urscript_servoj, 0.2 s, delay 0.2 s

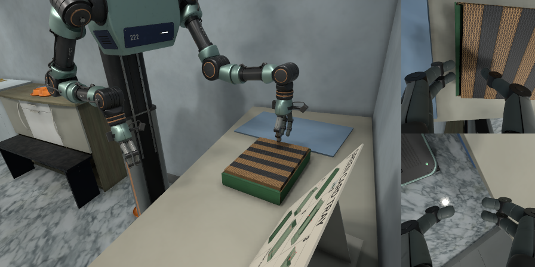R joints -43 7 135 0 -74 22, 261 -266 106, 30 -6 -95, 91 -27 30, 40, tips 0 -29 130, 12 28 131, -12 28 131. L joints 27 -2 69 -1 -95 97, 559 215 98, 0 -2 -100, 10 -99 2, 43, tips 0 31 146, 12 -29 147, -12 -30 147. Torso joints 875. Base. Camera 953 -610 547, -64 63 -43, 73 68 -9
servoj([-0.7523, 0.1235, 2.3505, 0.0052, -1.2960, 0.3804]) # right
rq_move(175) # right
set_thumb([0.000, -0.029, 0.130]) # right
set_index([0.012, 0.028, 0.131]) # right
set_middle([-0.012, 0.028, 0.131]) # right
servoj([0.4636, -0.0382, 1.2069, -0.0131, -1.6665, 1.6905]) # left
rq_move(168) # left
set_thumb([0.000, 0.031, 0.146]) # left
set_index([0.012, -0.029, 0.147]) # left
set_middle([-0.012, -0.030, 0.147]) # left
set_torso([0.875])
set_base([0.000, 0.000, 0.0000])

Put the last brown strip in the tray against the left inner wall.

servoj([-0.7526, 0.1224, 2.3507, 0.0045, -1.2959, 0.3795]) # right
set_middle([-0.012, 0.027, 0.130]) # right
servoj([0.4121, 0.0177, 1.4740, 0.0394, -1.8811, 1.6798]) # left
rq_move(133) # left
set_thumb([0.000, 0.039, 0.146]) # left
set_index([0.012, -0.037, 0.147]) # left
set_middle([-0.012, -0.039, 0.147]) # left
